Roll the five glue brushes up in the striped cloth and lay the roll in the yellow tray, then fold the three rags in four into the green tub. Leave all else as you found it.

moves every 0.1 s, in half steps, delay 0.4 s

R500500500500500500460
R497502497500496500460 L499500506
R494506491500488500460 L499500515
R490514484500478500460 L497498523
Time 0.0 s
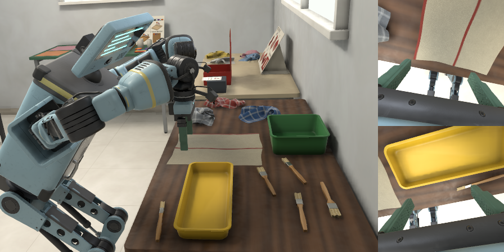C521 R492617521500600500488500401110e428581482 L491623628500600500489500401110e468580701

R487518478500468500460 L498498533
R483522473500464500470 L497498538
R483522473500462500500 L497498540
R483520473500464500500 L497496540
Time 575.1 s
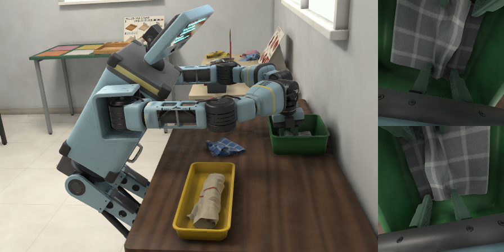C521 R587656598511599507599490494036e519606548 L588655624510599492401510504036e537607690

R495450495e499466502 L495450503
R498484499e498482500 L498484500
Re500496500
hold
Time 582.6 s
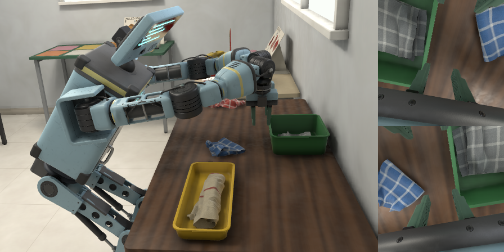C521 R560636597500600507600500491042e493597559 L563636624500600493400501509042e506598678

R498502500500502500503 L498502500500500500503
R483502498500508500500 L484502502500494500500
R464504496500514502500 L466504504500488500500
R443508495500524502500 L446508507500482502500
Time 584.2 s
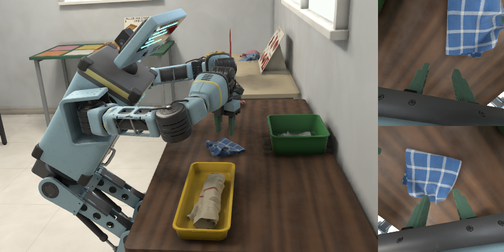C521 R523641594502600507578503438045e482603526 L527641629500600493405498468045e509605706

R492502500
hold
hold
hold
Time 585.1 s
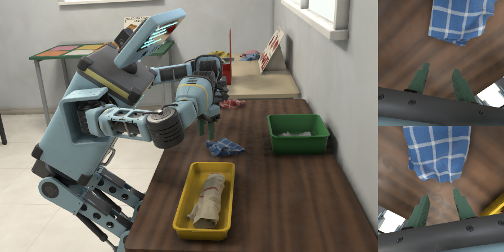C521 R508643592501600507562505422045e477604520 L513643631499600493412496453045e509605711

R519528504492512502500 L501486529498500500500
R515530503494510501500 L500484527498500500500
R511532502 L500484527498500500500
R506534501 L500486527498500500500
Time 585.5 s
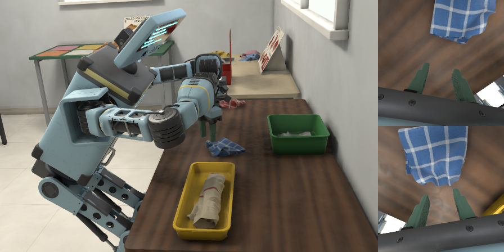C521 R510646593500600505558504419045e478605521 L513642633499600492412495453045e508605713

R502528501 L501490522498500500500
R502520501 L502492516498500500500
L500496508
hold
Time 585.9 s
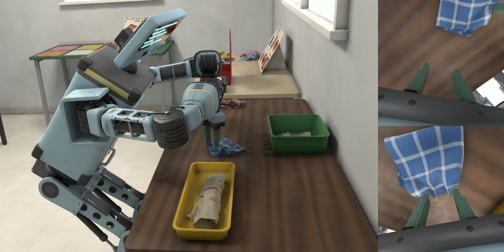C521 R513652593500600500552501414045e481607524 L513639639499600491412494453045e507605719

R500500500
hold
hold
hold
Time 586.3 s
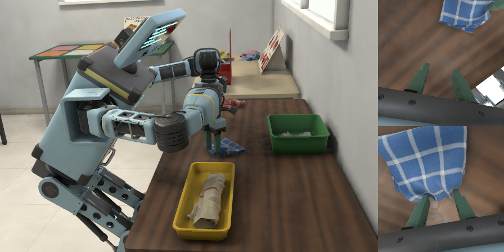C521 R514657593500600500552501415045e481610524 L513637643499599489412494453045e506605723

R500500500500500500493
hold
R500500500500500500493
R500500500500500500493
hold
R500500500500500500493
hold
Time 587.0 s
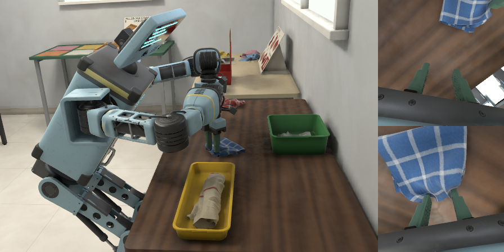C521 R514657593500600500552501415038e481610524 L513637643498599490412494453045e506605723

R500500500500500500493
hold
R500500500500500500493
hold
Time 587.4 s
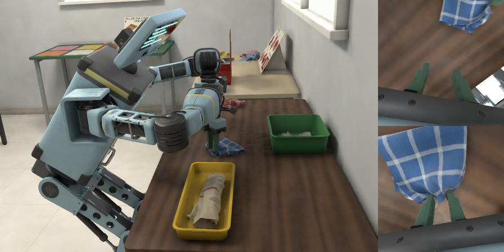C521 R514657593500600500552501415024e481610524 L513637643498599490412494453045e506605723

R500500500500500500497
hold
R500500500500500500497
hold
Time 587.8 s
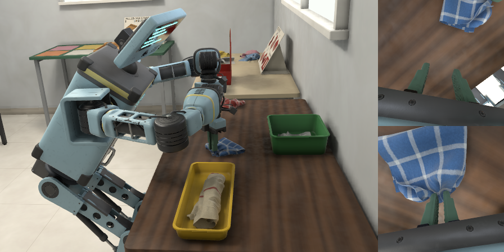C521 R514657593500600500552501415010e481610524 L513637643498599490412494453045e506605723

hold
hold
hold
R500500500500500500504
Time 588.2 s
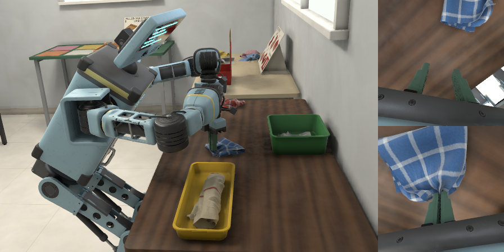C521 R514657593500600500552501415003e481610524 L513637643498599490412494453045e506605723

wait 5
R502492501
R505484503
R509476504e503480505
R512470505
R512466507
R512464509
R512466507
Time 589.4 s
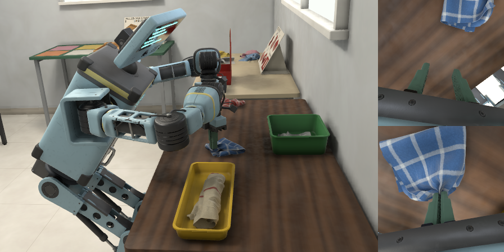C521 R515655594500600500552501415003e481609525 L513637643498599490412494453045e506605723

R512466505
R510474506
R507480504
hold
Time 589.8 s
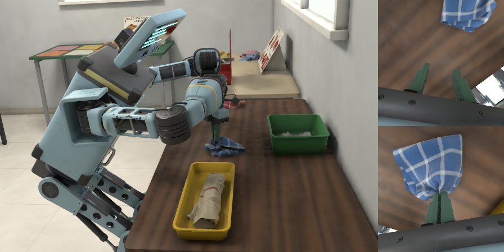C521 R517647595500600500552501415003e482604527 L513637643498599490412494453045e506605723

hold
R500500500
hold
hold
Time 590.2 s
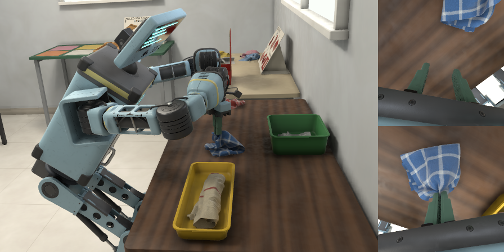C521 R519642596500600501552501415003e484602529 L513637643498599490412494453045e506605723

hold
hold
hold
hold
